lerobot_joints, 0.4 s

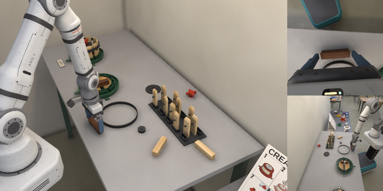R joints -5 37 134 -2 9 23, 428 29 32, 0 -1 -100, 28 96 -1, 110. Torso joints 548. Base. Camera -175 -759 896, 62 51 -60, 62 -78 -2
{"j1.pos": -4.6, "j2.pos": 37.0, "j3.pos": 133.7, "j4.pos": -2.0, "j5.pos": 9.3, "j6.pos": 22.6, "grip.pos": 100, "t1.pos": 548.2, "forward.pos": 0.0, "left.pos": 0.0, "turn_left.pos": 0.0}

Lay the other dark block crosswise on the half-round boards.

{"j1.pos": -4.6, "j2.pos": 38.1, "j3.pos": 133.3, "j4.pos": -1.1, "j5.pos": 8.6, "j6.pos": 21.5, "grip.pos": 80, "t1.pos": 548.3, "forward.pos": -0.1, "left.pos": 0.0, "turn_left.pos": 0.0}
